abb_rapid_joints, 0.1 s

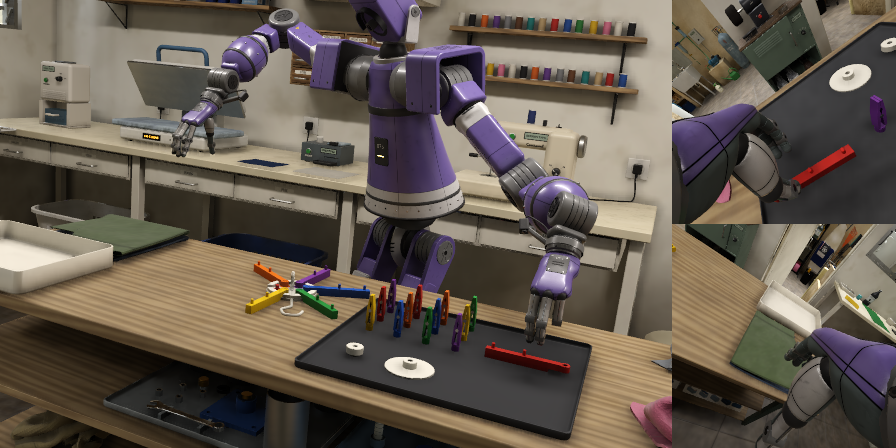R joints 21 116 -35 121 98 -17 3, 371 -389 222, 0 0 -100, 95 30 0, 96, tips 15 -12 123, 21 106 124, 4 106 125, -13 107 122. L joints 4 49 45 64 56 -60 -26, 290 705 72, 0 0 -100, -89 -45 0, 37, tips 15 -21 125, 23 -73 126, 6 -73 125, -10 -40 66. Torso joints 507. Base. Camera 1321 1367 489, -63 -75 -22, -78 62 9
T_ROB_R: MoveAbsJ [20.7,115.5,-34.8,121.0,98.0,-17.1,3.1], vmax, fine, tool0;
T_ROB_R: g_MoveTo 96.0;
T_ROB_R: Set_thumb [15.0,-12.0,123.1];
T_ROB_R: Set_index [21.1,105.6,124.2];
T_ROB_R: Set_middle [4.0,106.3,125.3];
T_ROB_R: Set_ring [-12.5,106.7,121.6];
T_ROB_L: MoveAbsJ [3.7,48.9,45.2,63.8,56.4,-59.8,-25.8], vmax, fine, tool0;
T_ROB_L: g_MoveTo 37.5;
T_ROB_L: Set_thumb [15.0,-20.7,124.6];
T_ROB_L: Set_index [23.5,-73.2,125.5];
T_ROB_L: Set_middle [5.9,-73.1,125.5];
T_ROB_L: Set_ring [-10.1,-40.4,66.0];
Set_torso [507.4];
Set_base [0.0,0.0,0.0];

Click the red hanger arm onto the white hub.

T_ROB_R: MoveAbsJ [20.7,115.5,-34.9,121.0,98.1,-17.1,3.0], vmax, fine, tool0;
T_ROB_L: MoveAbsJ [5.2,47.9,43.7,60.7,56.5,-57.1,-28.1], vmax, fine, tool0;
T_ROB_L: Set_thumb [15.1,-20.2,124.8];
T_ROB_L: Set_index [23.7,-74.0,125.3];
T_ROB_L: Set_middle [6.0,-73.5,125.6];
T_ROB_L: Set_ring [-10.1,-40.4,66.1];
